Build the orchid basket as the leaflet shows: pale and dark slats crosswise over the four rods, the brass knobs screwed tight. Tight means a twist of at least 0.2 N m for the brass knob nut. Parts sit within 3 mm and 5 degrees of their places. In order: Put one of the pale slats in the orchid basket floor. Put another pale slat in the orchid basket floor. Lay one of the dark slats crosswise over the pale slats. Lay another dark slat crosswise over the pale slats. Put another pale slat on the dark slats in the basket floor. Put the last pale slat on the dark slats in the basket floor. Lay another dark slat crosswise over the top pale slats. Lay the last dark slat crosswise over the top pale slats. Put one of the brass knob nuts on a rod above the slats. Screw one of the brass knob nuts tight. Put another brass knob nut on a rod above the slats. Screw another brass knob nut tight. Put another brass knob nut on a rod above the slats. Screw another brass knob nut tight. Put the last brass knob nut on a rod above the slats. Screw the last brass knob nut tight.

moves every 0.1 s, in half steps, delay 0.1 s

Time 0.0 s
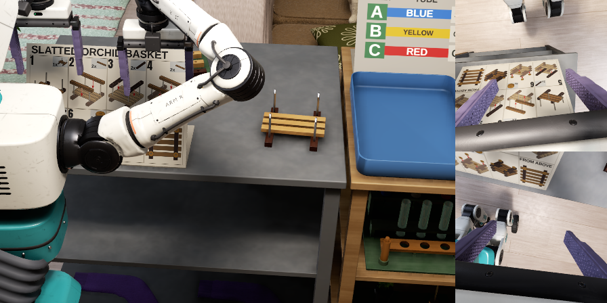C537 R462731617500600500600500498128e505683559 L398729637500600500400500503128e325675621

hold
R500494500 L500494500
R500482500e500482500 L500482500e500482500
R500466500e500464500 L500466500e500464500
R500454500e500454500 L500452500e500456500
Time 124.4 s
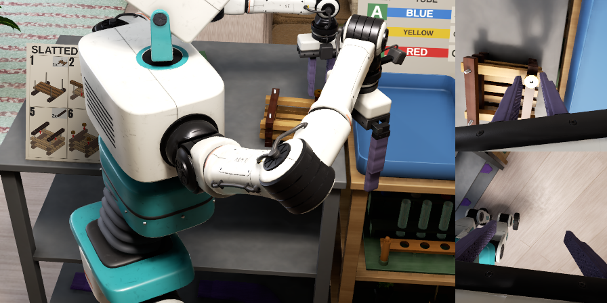C537 R556712526500600500545500411128e524665460 L564779691500600500595500531033e489708685

L500500500500396500500
L501500498500402500500
L501500498500438500500
hold
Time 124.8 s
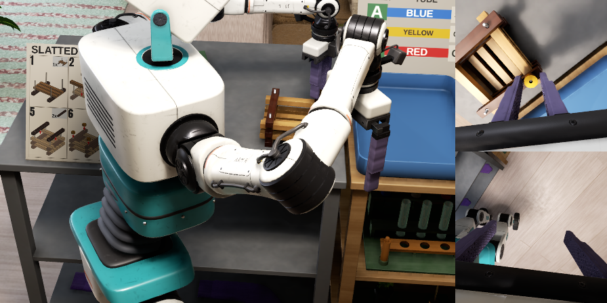C537 R556712526500600500545500411128e524665460 L564779691500600500555500583033e489708685

hold
L500502500500500500467
hold
hold
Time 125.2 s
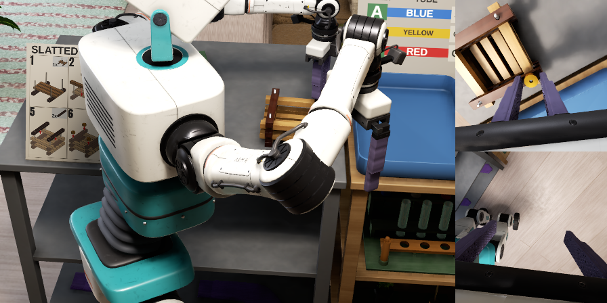C537 R556712526500600500545500411128e524665460 L564779691500600500547500588033e489708685

hold
hold
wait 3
L500500500500544500500
L500500500500588500500
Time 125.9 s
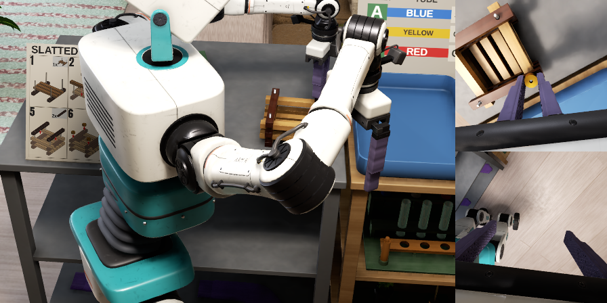C537 R556712526500600500545500411128e524665460 L564779691500600500547500588023e489708685

L500500500500604500500
L500500500500604500500
L500500500500604500500
L500500500500604500500
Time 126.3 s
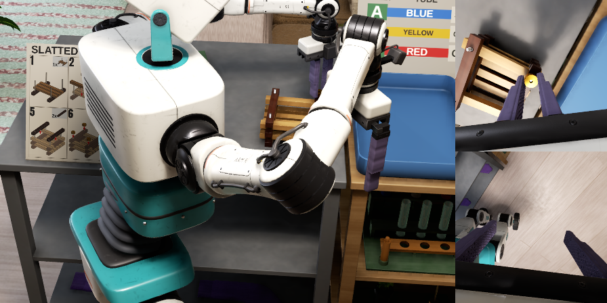C537 R556712526500600500545500411128e524665460 L564779691500600500596500527023e489708685

L500500500500604500500
L500500500500604500500
L500500500500604500500
L500500500500604500500
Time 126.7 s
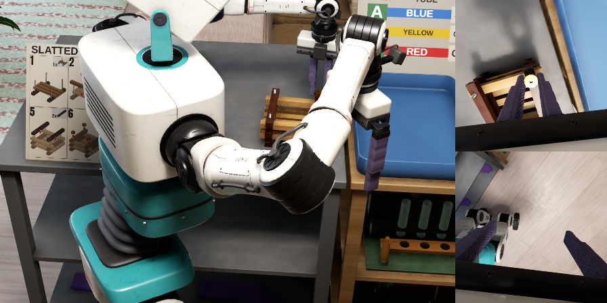C537 R556712526500600500545500411128e524665460 L564779691500600500592500460023e489708685

L500500500500604500500
L500500500500604500500
L500500500500604500500
L500500500500604500500
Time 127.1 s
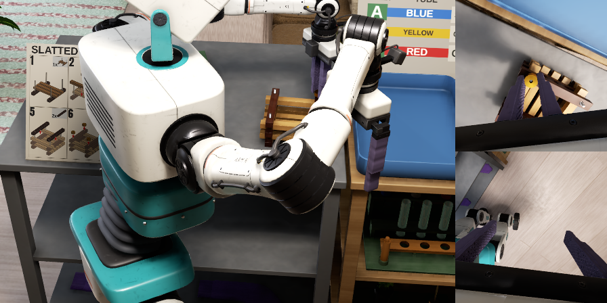C537 R556712526500600500545500411128e524665460 L564779691500600500537500407023e489708685

L500500500500604500500
L500500500500604500500
L500500500501606498500
L500500500501606498500
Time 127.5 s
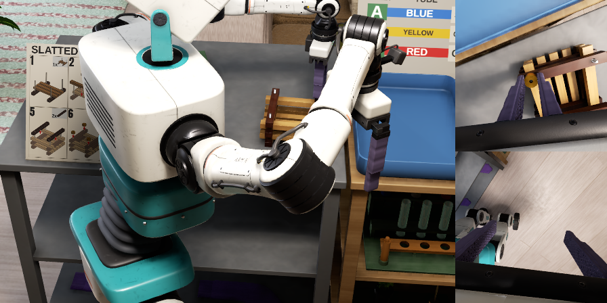C537 R556712526500600500545500411128e524665460 L564779691500600500460500408023e489708685

L500500500500604500500
L500500500500604500500
L500500500500604500500
L500500500500604500500
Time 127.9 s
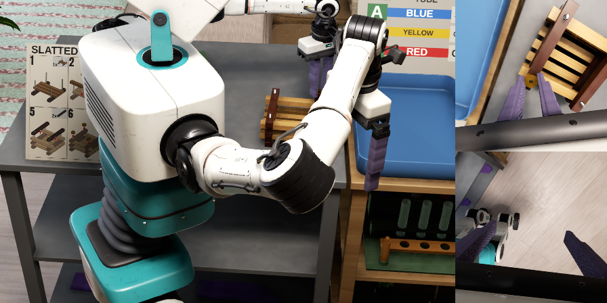C537 R556712526500600500545500411128e524665460 L564779691500600500407500464023e489708685

L500500500500604500500
L500500500500604500500
L500500500500604500500
L500500500500604500500
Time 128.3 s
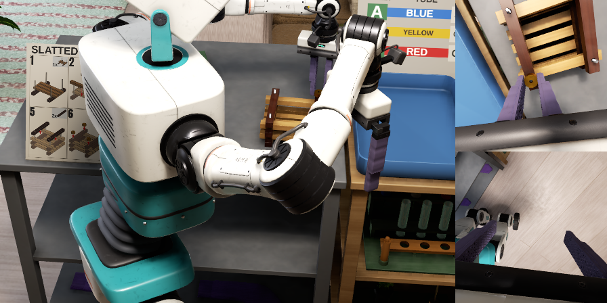C537 R556712526500600500545500411128e524665460 L564779691500600500408500540023e489708685

L500500500500604500500
L500500500500598500510
L500500500500562500500
hold
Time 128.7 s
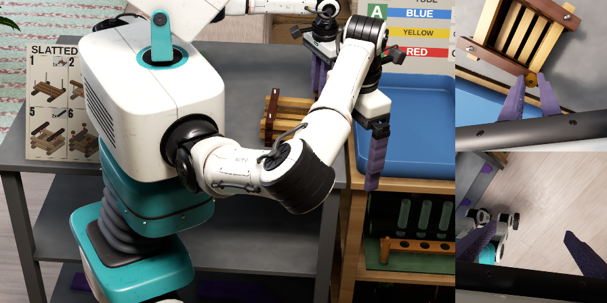C537 R556712526500600500545500411128e524665460 L564779691500600500462500592023e489708685

hold
L500500500500492500500
L500500500500456500500
L500500500500418500500
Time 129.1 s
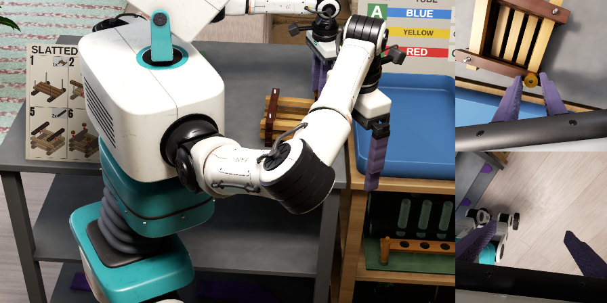C537 R556712526500600500545500411128e524665460 L564779691499600500469500595033e489708685

L498500499500400500500
L498500499500396500500e499492502
L500500500500396500500
L502498501501396498500
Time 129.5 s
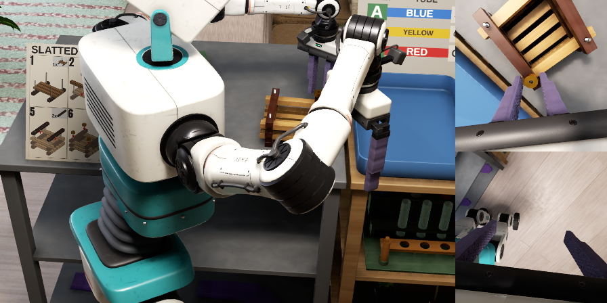C537 R556712526500600500545500411128e524665460 L564779691499600500416499554033e489708685

L500500500501396498500
L499500502500394500500
L500500500498396499500
L501500498498396499500
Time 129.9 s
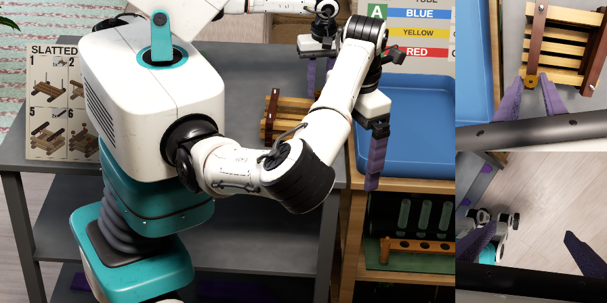C537 R556712526500600500545500411128e524665460 L564779691500600500403500478033e489707685

L500500500500396500500
L500500500500396500500
L500500500500396500500
L500500500500396500500
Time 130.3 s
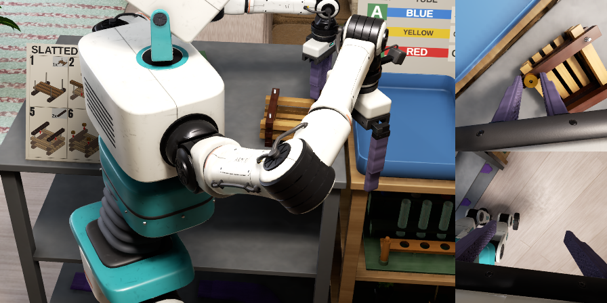C537 R556712526500600500545500411128e524665460 L564779691500600500447500415033e489708685

L500500500500396500500
L500500500500396500500
L500500500500396500500
L500500500500396500500
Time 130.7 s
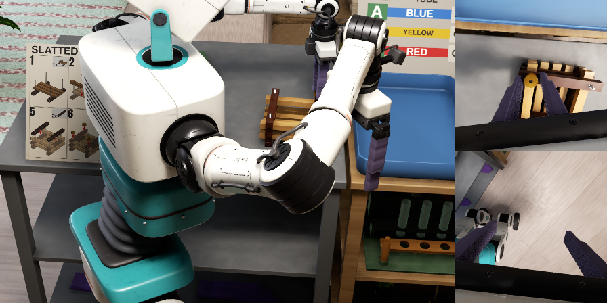C537 R556712526500600500545500411128e524665460 L564779691500600500531500405033e489708685

L500500500500396500500
L500500500500396500500
L500500500500396500500
L500500500500396500500
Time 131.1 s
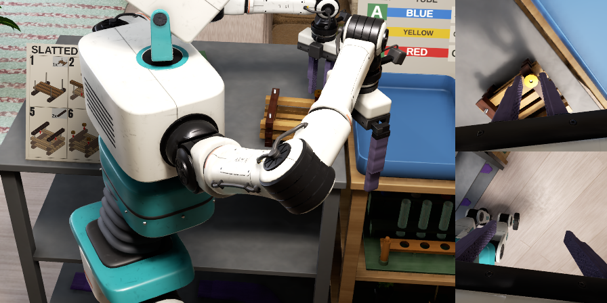C537 R556712526500600500545500411128e524665460 L564779691500600500585500447033e489708685

L500500500500396500500
L500500500500396500500
L500500500500396500500
L500500500500396500500
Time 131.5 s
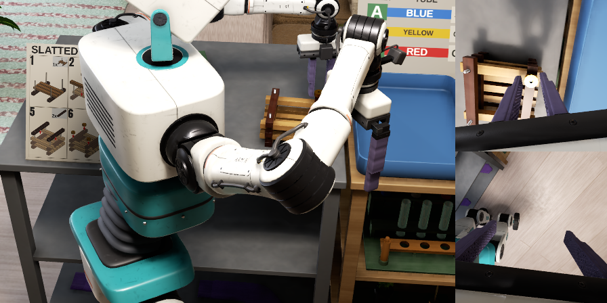C537 R556712526500600500545500411128e524665460 L564779691500600500598500522033e489708685

L500500500500396500500
L500500500500402500500
L500500500500438500500
hold
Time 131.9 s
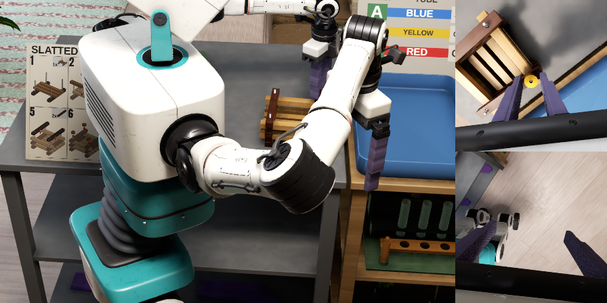C537 R556712526500600500545500411128e524665460 L564779691500600501555499584033e489708685

hold
L500500500500500500467
hold
hold
hold
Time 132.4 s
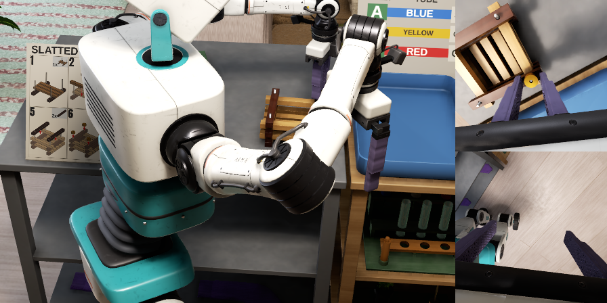C537 R556712526500600500545500411128e524665460 L564779691500600501546499589033e489709685

hold
hold
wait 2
L500500500500544500500
L500500500499588502500
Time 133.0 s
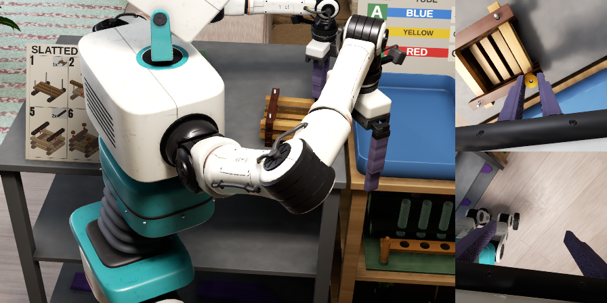C537 R556712526500600500545500411128e524665460 L564779691500600501550499587023e489709685

L500500500499604502500
L500500500500604500500
L500500500500604500500
L500500500500604500500
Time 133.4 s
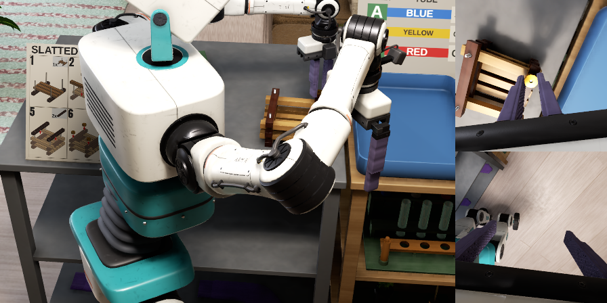C537 R556712526500600500545500411128e524665460 L564779691500600500596500527023e489708685

L500500500500604500500
L500500500500604500500
L500500500500604500500
L500500500500604500500
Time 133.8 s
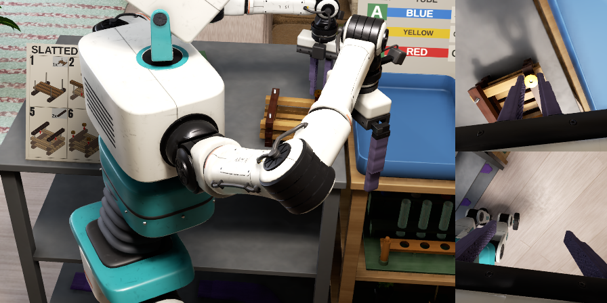C537 R556712526500600500545500411128e524665460 L564779691500600500587500451023e489708685

L500500500500604500500
L500500500500604500500
L500500500500604500500
L500500500500606500500
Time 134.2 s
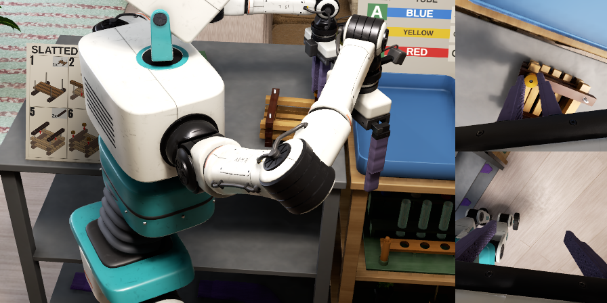C537 R556712526500600500545500411128e524665460 L564779691500600500518500402023e489709685

L500500500500606500500
L500500500500604500500
L500500500500604500500
L500500500500604500500
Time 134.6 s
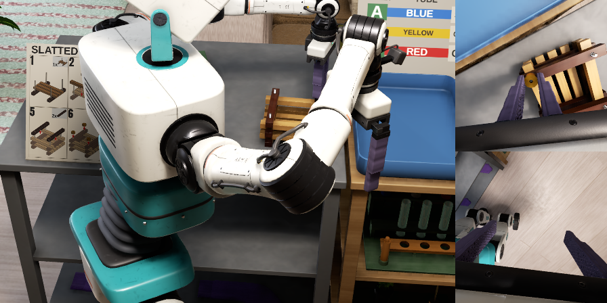C537 R556712526500600500545500411128e524665460 L564779691500600500451500413023e489709685

L500500500500604500500
L500500500500604500500
L500500500500604500500
L500500500500604500500
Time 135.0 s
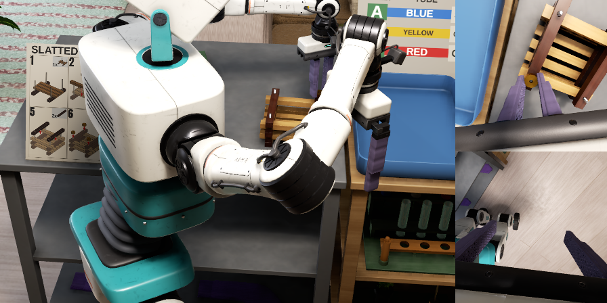C537 R556712526500600500545500411128e524665460 L564779691500600500404500473023e489708685

L500500500500604500500
L500500500500604500500
L500500500500606500500
L500500500500606500500
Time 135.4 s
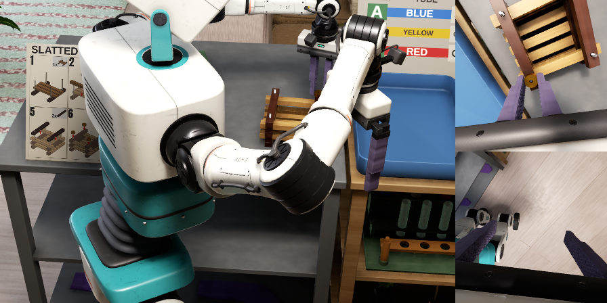C537 R556712526500600500545500411128e524665460 L564779691500600500413500549023e489708685

L500500500500604500500
L500500500500596500510
L500500500500560500500
L500500500500522500500
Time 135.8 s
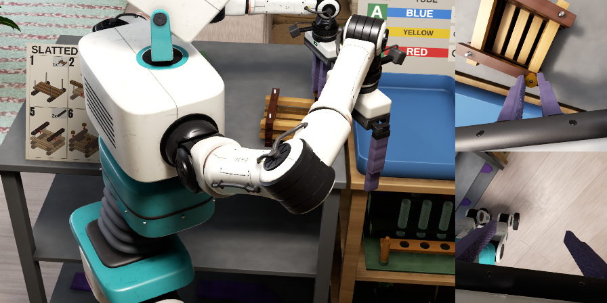C537 R556712526500600500545500411128e524665460 L564779691500600500467500594023e489708685

hold
hold
hold
L500500500500492500500
L500500500500456500500
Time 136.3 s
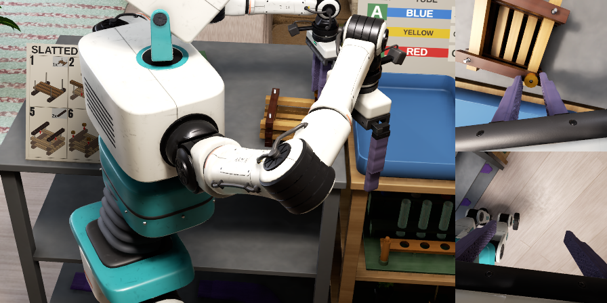C537 R556712526500600500545500411128e524665460 L564779691500600500470500595033e489708685

L500500500500418500500e496494501
L500502500500400500500
L500500500500396500500
L498502499500396500500
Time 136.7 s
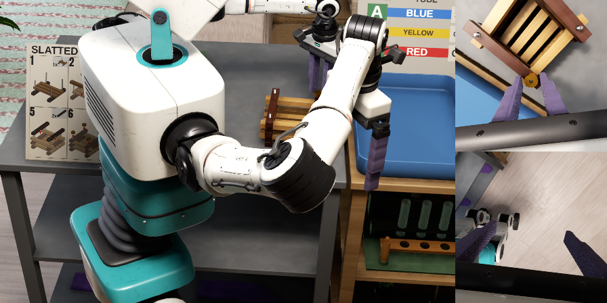C537 R556712526500600500545500411128e524664460 L564779691500600500428500569033e489708685

L500500500500396500500
L500500500500396500500
L500500500501396498500
L500500500501396498500
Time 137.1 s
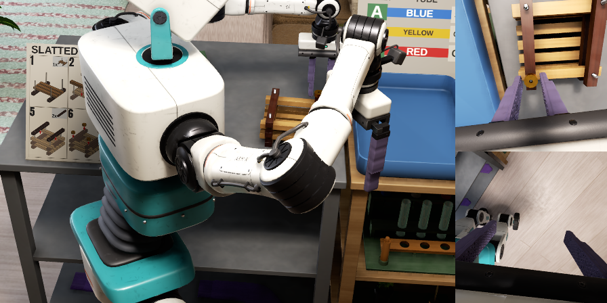C537 R556712526500600500545500411128e524664460 L564779691499600500400499498033e489708685

L500500500500396500500
L500500500498396499500
L500500500500396500500
L500498500500394500500
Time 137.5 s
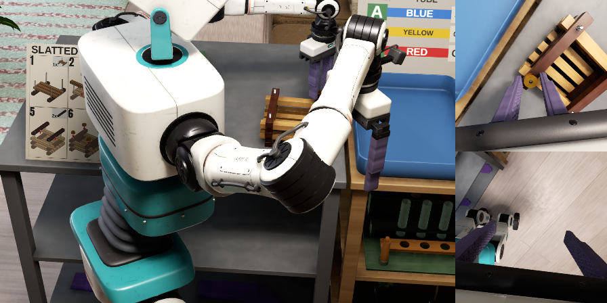C537 R556712526500600500545500411128e524664460 L564779691500600500431500428033e489708685

L502498501500396500500
L499500502500396500500
L500502500500396500500
L500500500500396500500
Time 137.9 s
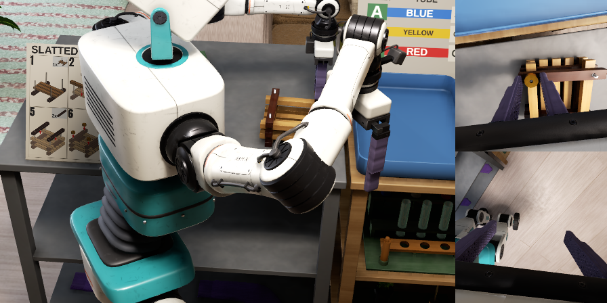C537 R556712526500600500545500411128e524664460 L564779691500600500503500400033e489708685

L500500500500396500500e502492501
L500500500500396500500
L500498500500396500500
L500500500500396500500
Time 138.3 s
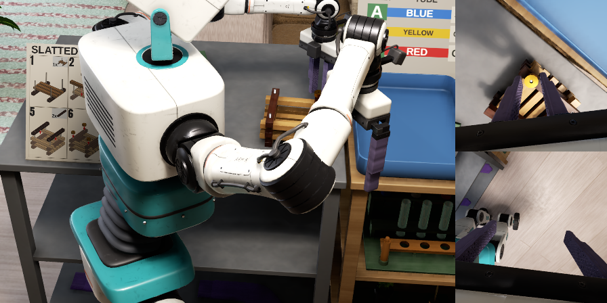C537 R556712526500600500545500411128e524664460 L564779691500600500572500431033e489708685

L500500500500396500500
L500500500500396500500
L500500500500402500500
L500502500500440500500
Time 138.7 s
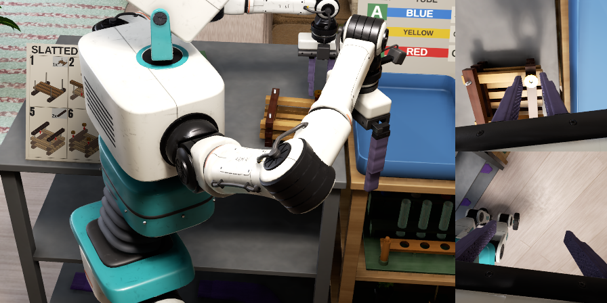C537 R556712526500600500545500411128e524664460 L564779691500600500600500502033e489708685

L500502500500478500500
L498500499
L498500499499500502467
hold
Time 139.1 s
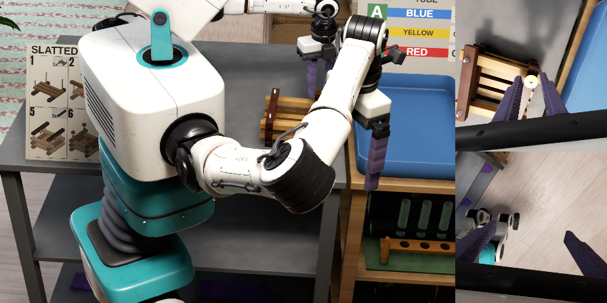C537 R556712526500600500545500411128e524664460 L564779691500600500595500530033e489708685

L503500499500502500500
hold
hold
hold
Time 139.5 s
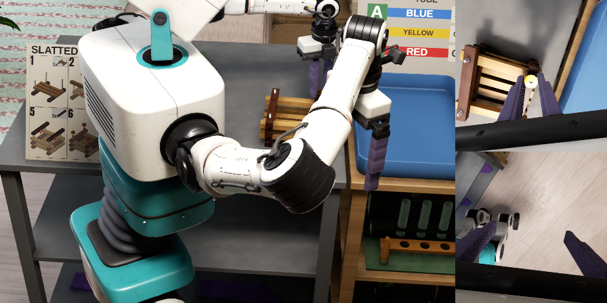C537 R556712526500600500545500411128e524664460 L564779691500600500596500529023e489708685

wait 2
L500502500500520500500
L500508500500556500500
L500514500500582500500
L500518500500590500500
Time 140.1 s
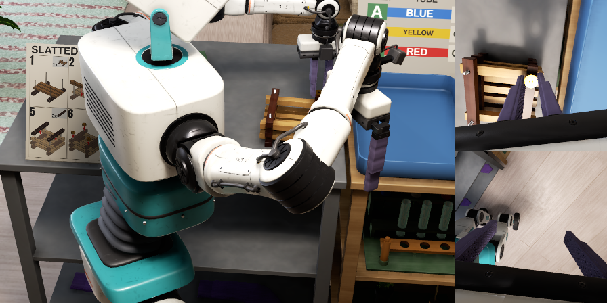C537 R555712526500600500545500411128e524664460 L564779691500600500600500502023e489708685

L500518500500592500500
L500520500500592500500
L500520500500592500500
L500520500500592500500
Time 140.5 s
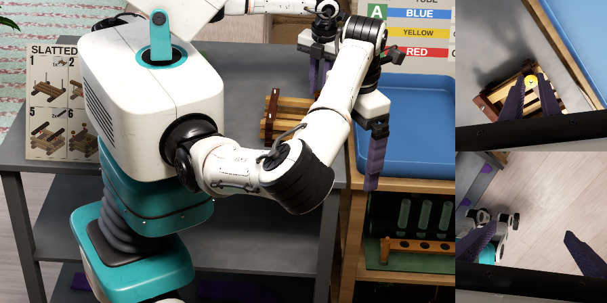C537 R555712526500600500545500411128e524664460 L564779691500600500579500439023e489708685

L500520500500592500500
L500520500500592500500
L500520500500592500500
L500520500500592500500
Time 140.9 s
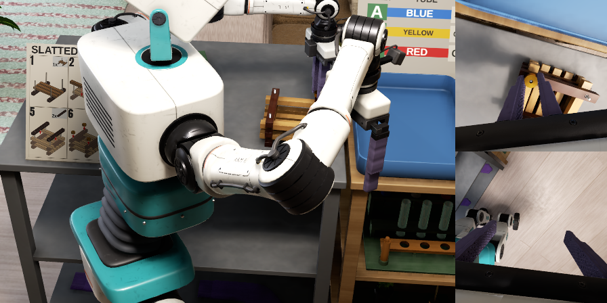C537 R555712526500600500545500411128e524664460 L564780691501600500514500401023e489708685

L500520500499592502500
L500520500499592502500
L500520500500590500500
L500518500500590500500
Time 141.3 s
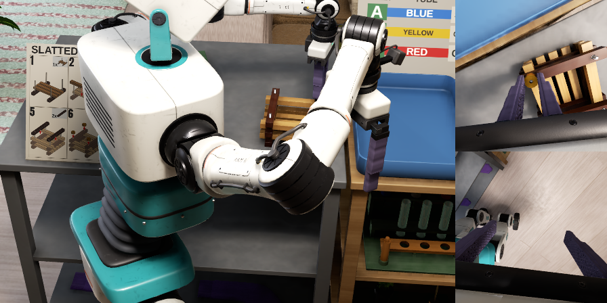C537 R555712526500600500545500411128e524664460 L564780691500600500456500410023e489708685

L500520500499592502500
L500520500499592502500
L500518500500592500500
L500518500500592500500
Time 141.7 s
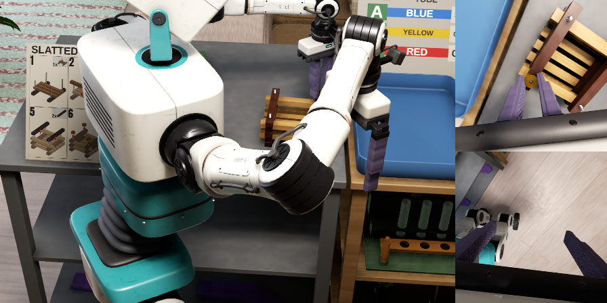C537 R555712525500600500545500411128e524664460 L564780691500600500409500458023e489708685

L500520500502592501500
L500520500502594501500
L500520500499574502500
L500520500499538502500
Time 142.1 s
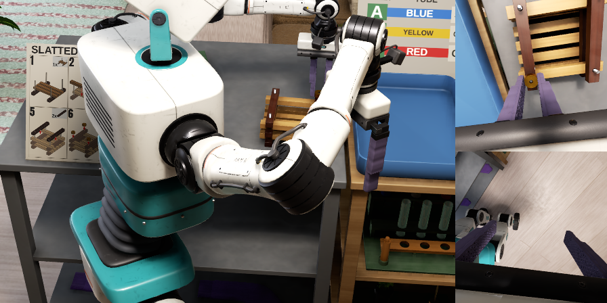C537 R555712526500600500545500411128e524664460 L564780691500600500403500522023e489708685

L500518500
L500518500
hold
L500518500500518500500
L500518500500544500500
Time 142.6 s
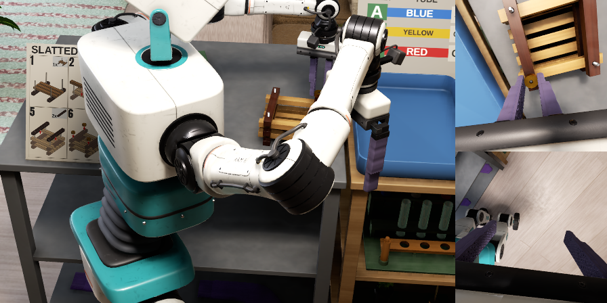C537 R555712526500600500545500411128e524664460 L564780691500600500405500531024e489708685

L500518500500548500500
L500518500499526502500
hold
hold
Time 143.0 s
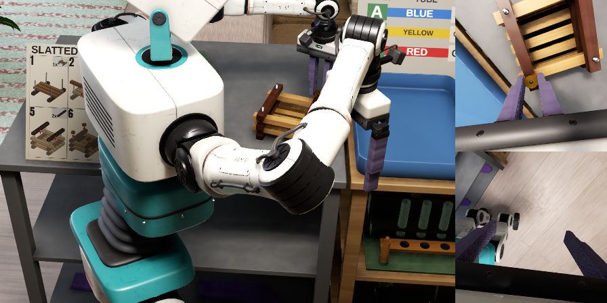C537 R555712526500600500545500411128e524664460 L564780691500600500415500553024e489708685

L500512500
L500506500500502500512
L500504500
hold
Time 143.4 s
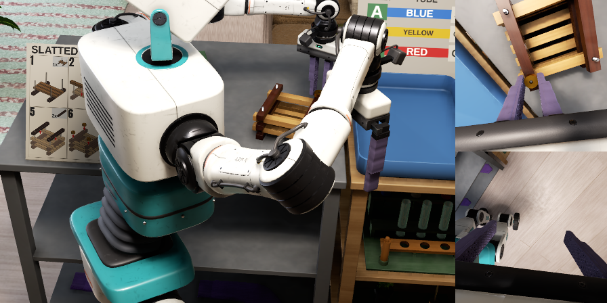C537 R556712526500600500545500411128e524664460 L564780691500600500415500553024e489708685

hold
hold
hold
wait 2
L500486500
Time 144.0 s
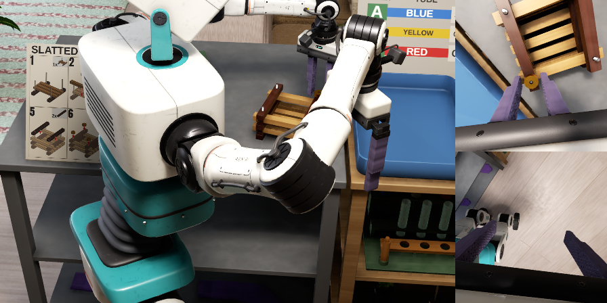C537 R556712526500600500545500411128e524664460 L564780691500600500416500554036e489708685

L494468500
L466456505498500499500
L435456510498498499500
L412470515500488500500
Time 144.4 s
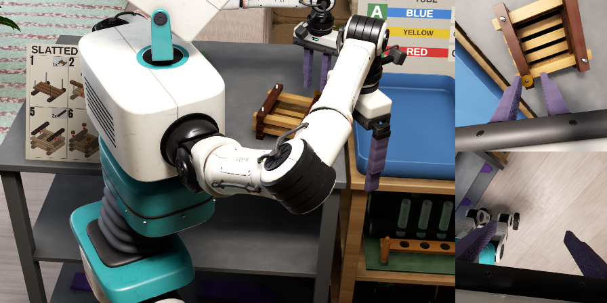C537 R556712526500600500545500411128e524664460 L559773692500600500416500554036e486706688

L400486517499476502500
L394496517499462502500
L394500517497452501500
L392502516497446501500
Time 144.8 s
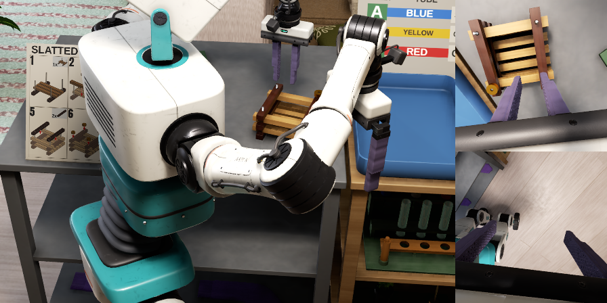C537 R556712526500600500545500411128e524664460 L537770695501600501406501534036e465704699

L392500516499446502500
L394500517499446502500
L394502517497446501500
L392502516497448501500
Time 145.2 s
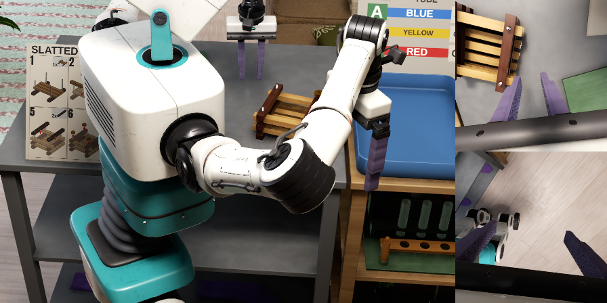C537 R556712526500600500545500411128e524664460 L515770699501600500400501495036e442704704

L394500517499448502500
L394500517499448502500
L394500517499448502500
L394500517499448502500
